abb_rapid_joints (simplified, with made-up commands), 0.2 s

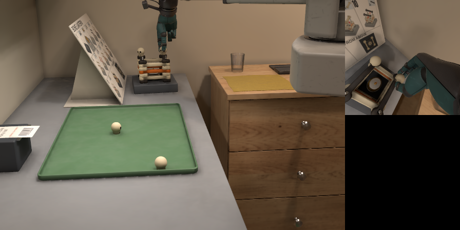R joints 28 88 192 -12 -67 33, 688 -363 141, -10 21 -97, 50 -83 -23, 20, tips 15 29 122, 24 64 123, 6 63 123, -8 28 64, -17 31 57. Torso joints 709. Base. Camera -8 1170 431, 38 -87 -31, -92 -39 -2
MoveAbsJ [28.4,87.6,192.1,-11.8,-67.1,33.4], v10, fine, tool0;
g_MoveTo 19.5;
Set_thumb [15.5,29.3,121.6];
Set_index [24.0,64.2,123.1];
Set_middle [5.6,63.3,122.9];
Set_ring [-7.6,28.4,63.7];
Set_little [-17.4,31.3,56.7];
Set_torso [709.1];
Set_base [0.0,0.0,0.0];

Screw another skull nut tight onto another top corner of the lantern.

MoveAbsJ [25.9,87.7,208.8,-21.2,-77.1,66.6], v400, fine, tool0;
g_MoveTo 4.9;
Set_thumb [18.8,43.0,117.4];
Set_index [22.3,54.2,121.0];
Set_middle [5.5,55.1,119.8];
Set_ring [-7.7,28.4,62.4];
Set_little [-16.9,31.5,57.4];
Set_base [0.1,0.2,0.0];
